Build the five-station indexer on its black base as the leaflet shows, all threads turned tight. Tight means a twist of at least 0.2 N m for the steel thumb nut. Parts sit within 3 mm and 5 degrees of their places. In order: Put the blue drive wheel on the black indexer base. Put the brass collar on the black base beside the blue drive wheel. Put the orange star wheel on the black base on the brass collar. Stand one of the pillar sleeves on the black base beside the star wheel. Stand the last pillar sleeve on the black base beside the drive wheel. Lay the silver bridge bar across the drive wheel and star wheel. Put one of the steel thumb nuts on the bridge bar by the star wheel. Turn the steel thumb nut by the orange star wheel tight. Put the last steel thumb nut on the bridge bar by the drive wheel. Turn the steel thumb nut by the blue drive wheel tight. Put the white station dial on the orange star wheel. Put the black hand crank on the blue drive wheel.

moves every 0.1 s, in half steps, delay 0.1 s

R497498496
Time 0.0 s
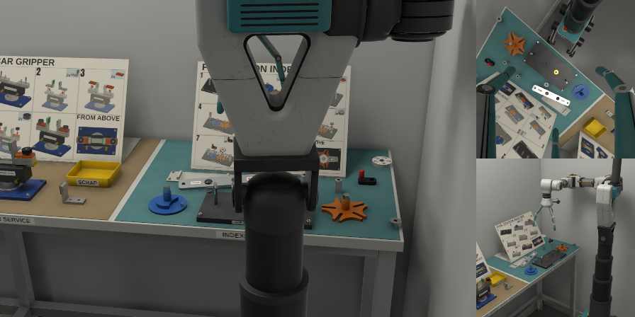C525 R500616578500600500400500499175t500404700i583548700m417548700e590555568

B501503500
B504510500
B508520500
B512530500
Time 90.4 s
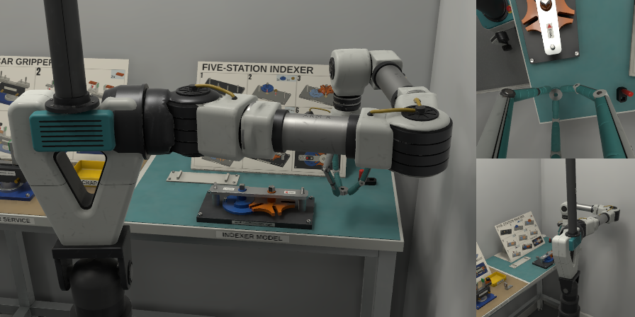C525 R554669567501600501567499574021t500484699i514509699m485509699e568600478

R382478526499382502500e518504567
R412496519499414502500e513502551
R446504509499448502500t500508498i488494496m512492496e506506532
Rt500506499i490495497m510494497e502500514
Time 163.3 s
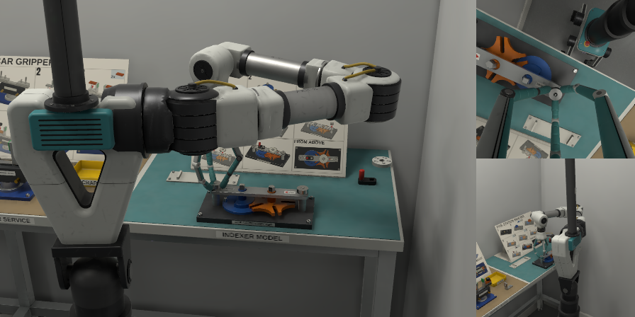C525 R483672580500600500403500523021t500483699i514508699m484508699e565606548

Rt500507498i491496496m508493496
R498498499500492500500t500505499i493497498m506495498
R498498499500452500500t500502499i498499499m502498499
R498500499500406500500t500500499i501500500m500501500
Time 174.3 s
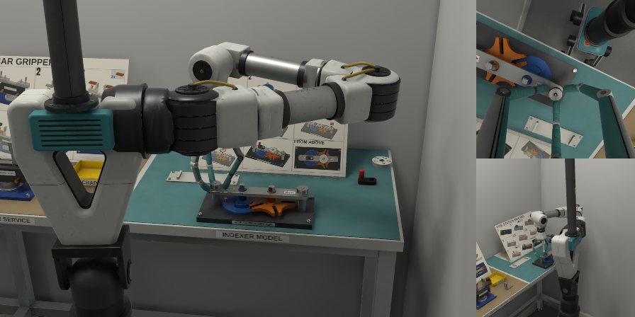C525 R483673580500600500403501525036t500476699i521513699m480513699e564606549

Ri501499500
hold
Rt500500501
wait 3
Rt500499500m499500500
hold
R497494496
R497478496
R499456497t500497500i503502500m498501500
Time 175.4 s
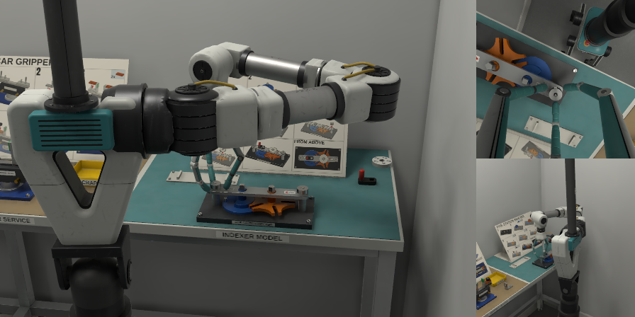C525 R483672580500600500403501525038t500475700i521512699m478513699e565605548

R498428499t500492500i508504500m493504500
R506408501500498500500t500487500i512507500m488507500
R533406505500492500500t500489500i510506500
R569416510500484500500i506504500
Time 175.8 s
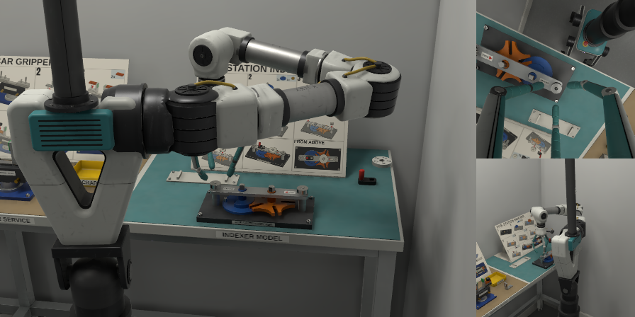C525 R484660581500600500403500524063t500462700i532519699m467519699e565602548

R609438518500476500500
R640456524500468500500t500499500
R658476532500464500500m499500500
R667488536501464498500
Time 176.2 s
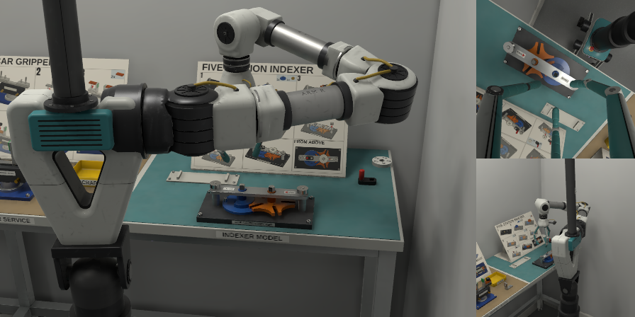C525 R500653584500600500401500512067t500460700i534520699m466520699e569601536

R667500540501464498500
R668506543501464498500
R667512547501462498500
R665518550501462498500
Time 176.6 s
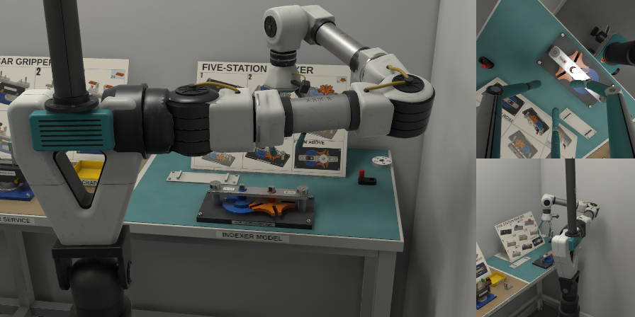C525 R526653591499600500400499493067t500460700i534520699m465520699e572601519

R662524556502464496500
R660528559502466496500
R656532564502466496500
R653536569502466496500
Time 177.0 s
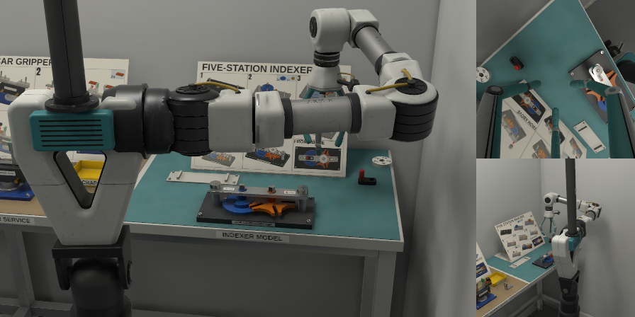C525 R551657600499600499403499474067t500460700i534520699m465520699e573601515

R647542577502468496500
R642548583502470496500
R633554592502472496500e486510591
R624560601502474496500e479508610
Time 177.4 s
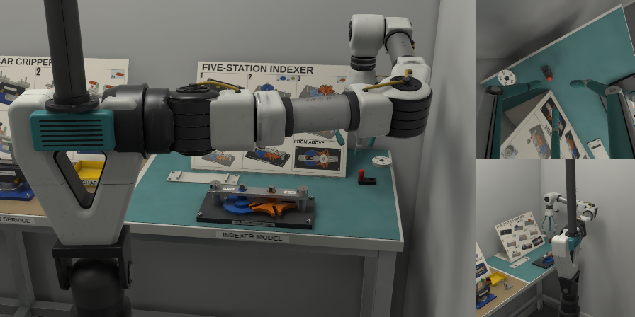C525 R575663612499600499409499458067t500460700i534520699m465520699e572602522

R609564610502478496500e467510629
R591566614502482496500e455518645
R567556604
R540546587502492496500
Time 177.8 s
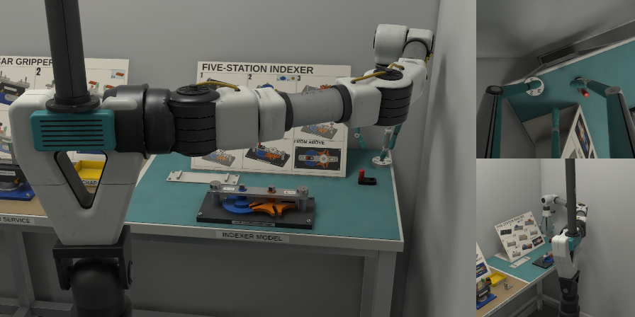C525 R592674629498600499414498448067t500460700i534520699m465520699e568604540

R519532561
R506522541
hold
hold
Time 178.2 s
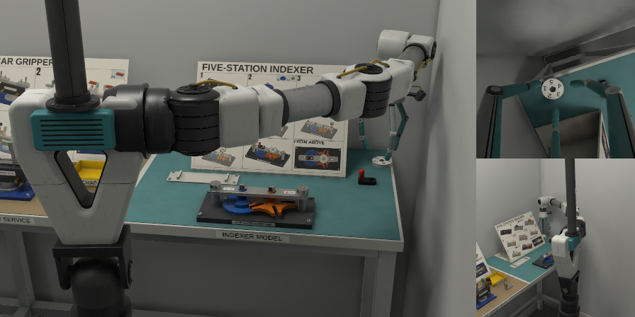C525 R596680639499600499416499446067t500460700i534520699m465520699e561606555

R496498503
hold
hold
hold
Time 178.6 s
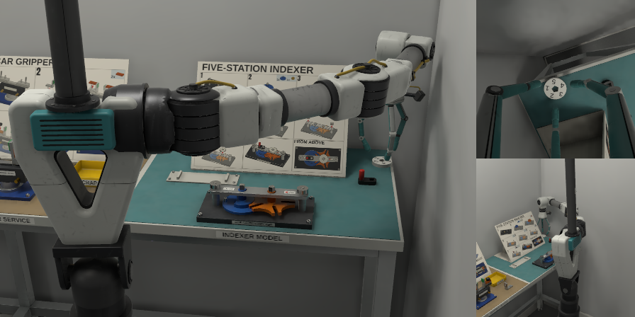C525 R596680640500600500416500446067t500460700i534520699m465520699e560606557

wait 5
R497506496
R496516496
R495528497
R495534497t500503500i498499500m502499500
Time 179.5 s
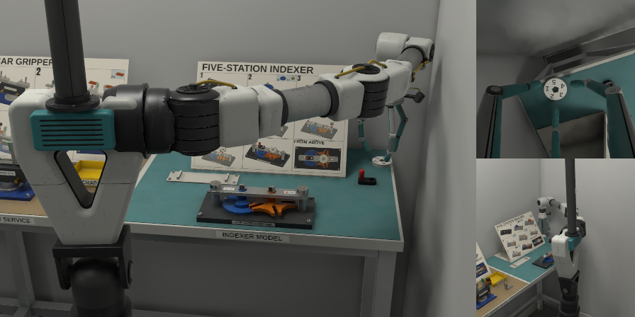C525 R596682640500600500416500446067t500460700i534520699m465520699e560607557

R496530498t500505500i496497500m504498500
R497522496t500505500
Rt500505500i496497500m504498500
R497504496t500506500i496498500m504498500
